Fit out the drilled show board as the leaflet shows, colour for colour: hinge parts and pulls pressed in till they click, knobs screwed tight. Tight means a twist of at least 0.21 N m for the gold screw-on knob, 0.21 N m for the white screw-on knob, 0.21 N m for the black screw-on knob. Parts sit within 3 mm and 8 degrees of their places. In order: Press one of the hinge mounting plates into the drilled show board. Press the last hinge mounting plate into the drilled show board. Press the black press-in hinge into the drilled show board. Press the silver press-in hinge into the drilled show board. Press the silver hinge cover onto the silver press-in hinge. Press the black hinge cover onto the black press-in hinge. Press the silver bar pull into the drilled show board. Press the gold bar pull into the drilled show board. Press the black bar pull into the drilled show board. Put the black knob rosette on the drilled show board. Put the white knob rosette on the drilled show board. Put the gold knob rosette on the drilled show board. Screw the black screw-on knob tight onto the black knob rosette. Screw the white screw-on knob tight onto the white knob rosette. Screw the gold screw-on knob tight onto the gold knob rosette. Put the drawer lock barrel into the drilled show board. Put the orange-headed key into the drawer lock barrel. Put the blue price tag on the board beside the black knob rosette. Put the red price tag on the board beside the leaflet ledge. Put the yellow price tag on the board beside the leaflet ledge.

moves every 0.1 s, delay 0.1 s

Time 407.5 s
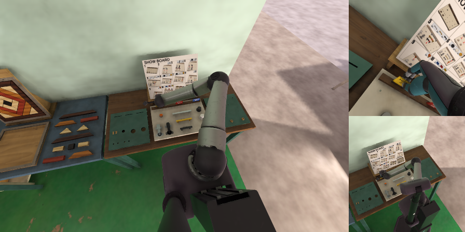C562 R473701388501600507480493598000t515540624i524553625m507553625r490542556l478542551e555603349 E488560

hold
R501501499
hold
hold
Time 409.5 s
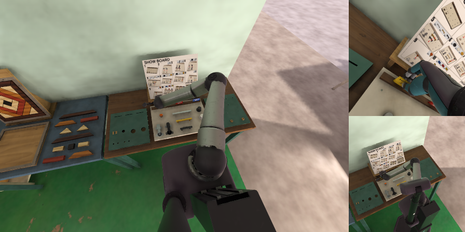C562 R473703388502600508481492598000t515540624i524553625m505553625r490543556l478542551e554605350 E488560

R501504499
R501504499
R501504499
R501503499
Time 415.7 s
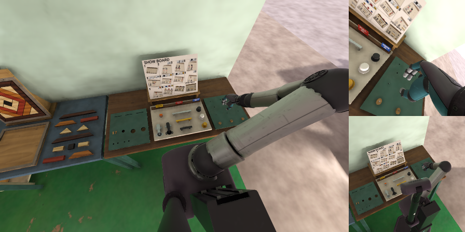C562 R595676367500600500479500598031t515524624i524570625m506569625r490541566l479539559e593552291 E488560

hold
hold
hold
hold
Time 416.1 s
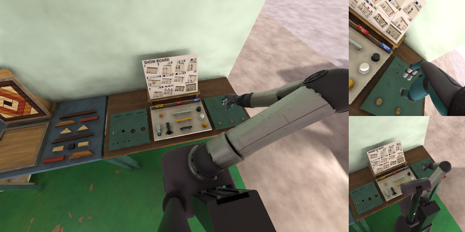C562 R595676367500600500479500598031t515524624i524570625m506569625r490541566l479539559e593553291 E488560

done
